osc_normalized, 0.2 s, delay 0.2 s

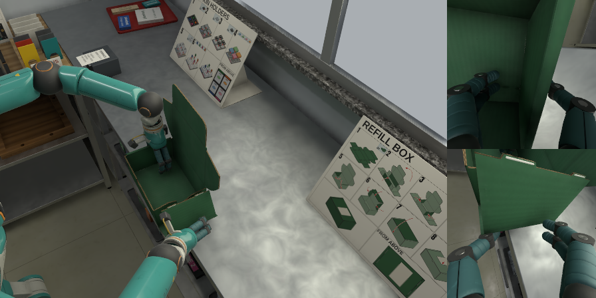R 554 -212 54, 49 55 -68, 87 -27 41, 71, tips 0 -45 145, 12 43 147, -12 43 147. L 609 97 22, -1 6 -100, 0 100 6, 72, tips 0 45 145, 12 -44 147, -12 -44 146. Base. Camera 334 -738 948, 37 59 -72, 84 -54 0

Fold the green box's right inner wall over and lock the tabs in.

[0.007, 0.110, 0.059, -0.087, -0.117, 0.152, -0.06, 0.000, 0.019, -0.007, 0.000, -0.018, -0.003, 0.000, -0.015, -0.003, 0.000, 0.000, 0.000, 0.000, 0.000, 0.000, -0.21, 0.000, 0.000, 0.000, 0.000, 0.000, 0.000, 0.000, 0.000, 0.000, 0.000, 0.000, 0.000]
